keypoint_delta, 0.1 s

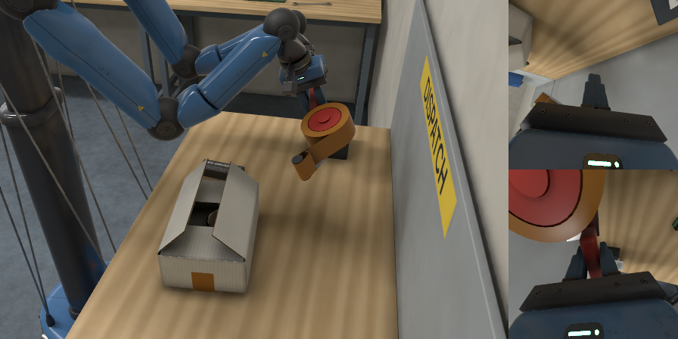R 148 555 995, 41 91 9, -91 40 13, 26. L 165 614 1124, 28 73 -63, 91 0 41, 0. Base. Camera 837, 0 59 81, 100 0 0

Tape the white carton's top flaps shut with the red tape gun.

R499498502477511499523491493 L499500500505499502497499499 B487496508
